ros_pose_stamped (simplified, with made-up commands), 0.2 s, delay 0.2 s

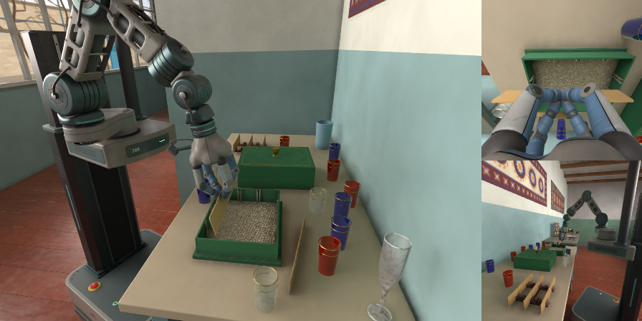R 546 -33 138, 19 9 -98, 33 93 15, 5, tips 0 -12 156, 12 0 155, 0 12 156, -12 0 156. Base. Camera 933 -508 481, -52 76 -39, 83 56 -2
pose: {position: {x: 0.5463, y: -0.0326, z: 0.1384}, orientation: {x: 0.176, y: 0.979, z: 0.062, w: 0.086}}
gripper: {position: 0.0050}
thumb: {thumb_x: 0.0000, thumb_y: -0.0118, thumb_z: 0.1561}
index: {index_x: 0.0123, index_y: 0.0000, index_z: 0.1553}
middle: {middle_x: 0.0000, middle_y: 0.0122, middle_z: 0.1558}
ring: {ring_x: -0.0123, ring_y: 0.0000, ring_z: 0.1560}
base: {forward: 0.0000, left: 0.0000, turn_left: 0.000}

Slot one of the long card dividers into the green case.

pose: {position: {x: 0.5732, y: -0.0003, z: 0.1373}, orientation: {x: 0.179, y: 0.984, z: 0.008, w: 0.004}}
gripper: {position: 0.0000}
thumb: {thumb_x: 0.0000, thumb_y: -0.0060, thumb_z: 0.1533}
index: {index_x: 0.0046, index_y: 0.0010, index_z: 0.1517}
middle: {middle_x: -0.0010, middle_y: 0.0016, middle_z: 0.1503}
ring: {ring_x: -0.0012, ring_y: 0.0010, ring_z: 0.1499}
